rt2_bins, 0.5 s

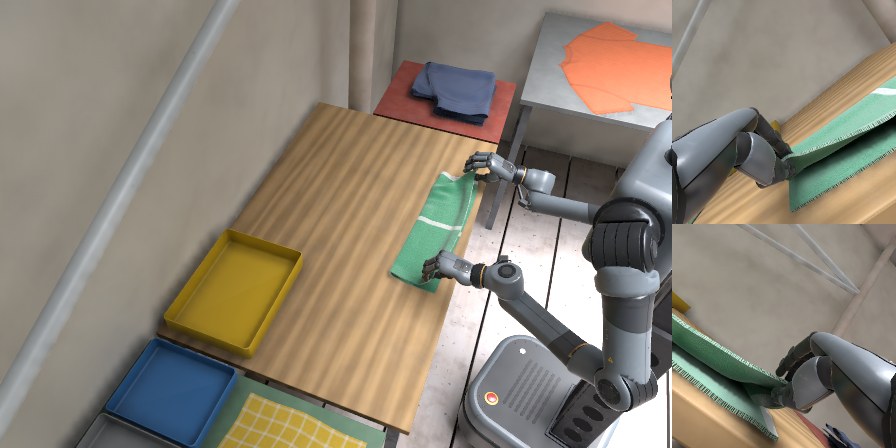R 548 -205 54, 81 23 -54, 49 22 84, 16, tips 17 31 124, 25 63 125, 6 63 125, -14 63 121. L 429 214 55, 55 13 -83, -80 -19 -56, 1, tips 17 -32 124, 24 -49 124, 6 -50 126, -13 -48 121. Base. Camera 77 1040 1234, 42 -51 -75, -77 -64 0

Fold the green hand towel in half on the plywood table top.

0 128 128 128 128 128 128 255 128 135 128 127 118 129 128 121 128 129 121 128 128 128 128 128 128 128 255 128 128 128 128 128 128 128 128 128 128 128 128 128 128 128
